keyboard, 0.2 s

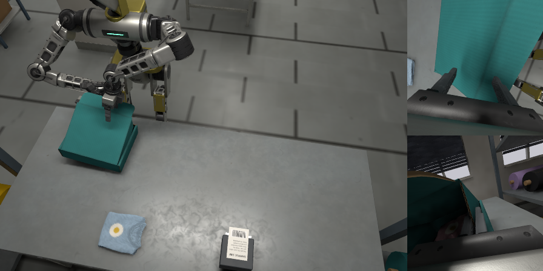R -577 1075 779, -26 -10 -96, -97 4 25, 4. L -402 1007 763, -24 95 -18, 13 21 97, 81. Base. Camera 1207, 0 84 54, 100 0 0

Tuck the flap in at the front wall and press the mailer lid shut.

L> a1 f4 s6 x1
